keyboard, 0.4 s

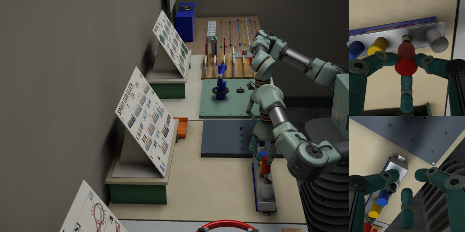R 305 879 1643, 0 100 0, 100 0 -9, 26, tips 0 -21 146, 19 11 146, -18 10 146. L 279 890 1380, -1 100 0, 27 0 -96, 26, tips 0 20 146, 19 -11 146, -18 -11 146. Base. Camera 1037, -2 46 89, 100 5 0

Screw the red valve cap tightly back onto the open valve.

L> f35 x15
